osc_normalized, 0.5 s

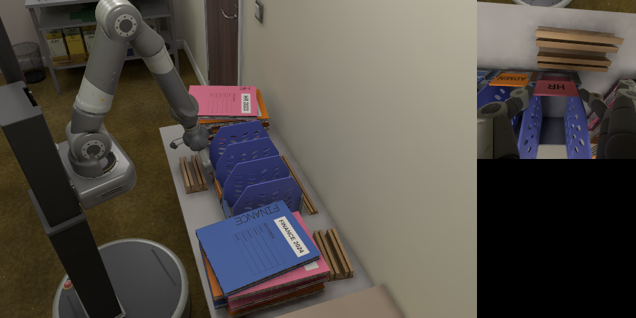R 460 -32 116, 24 -6 -97, 30 95 2, 84, tips 0 -55 176, 30 116 164, 0 52 178, -30 120 162. Base. Camera -128 -1052 1181, 44 60 -67, 81 -58 1

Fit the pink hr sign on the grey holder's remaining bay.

[0.044, -0.017, -0.086, 0.008, -0.013, 0.014, 0.10, 0.000, 0.000, 0.000, 0.000, 0.000, 0.000, 0.000, 0.000, 0.000, 0.000, 0.000, 0.000, 0.000, 0.000, 0.000]
